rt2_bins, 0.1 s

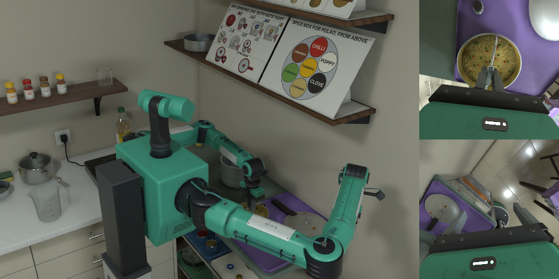R 519 -482 1153, -1 0 -100, -64 -77 1, 110. L 457 -53 1002, 0 0 -100, 2 -100 0, 14. Base. Camera -579 -1161 2109, 53 72 -46, 81 -59 0

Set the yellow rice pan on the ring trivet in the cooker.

0 128 128 128 128 128 128 0 133 137 142 128 129 136 254 128 128 128
